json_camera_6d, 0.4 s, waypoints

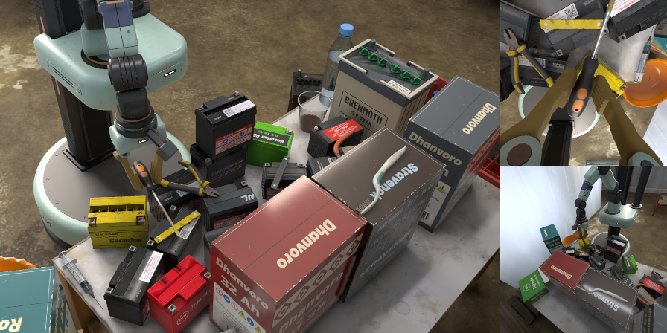R -192 21 968, -1 75 67, -87 33 -38, 19. Camera 915, 7 -69 -72
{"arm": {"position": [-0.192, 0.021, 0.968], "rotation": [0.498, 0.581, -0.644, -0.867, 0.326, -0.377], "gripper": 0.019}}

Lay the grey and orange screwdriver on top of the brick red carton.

{"arm": {"position": [-0.104, -0.007, 0.924], "rotation": [0.015, 0.585, -0.811, -0.994, 0.093, 0.048], "gripper": 0.013}}
